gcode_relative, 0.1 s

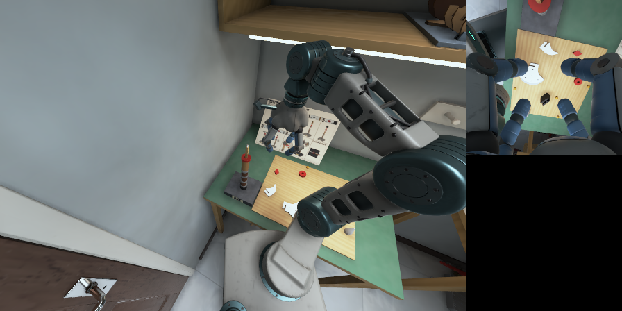R 398 -2 382, 0 1 -100, 49 -87 0, 66, tips 0 -42 157, 43 0 157, 0 42 157, -43 0 157. Base. Camera 17 163 772, 64 0 -77, 0 -100 0

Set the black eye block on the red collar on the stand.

G91 G1 X-5.7 Y-22.2 Z-14.9 A0.0 B0.0 C0.3 S65.6
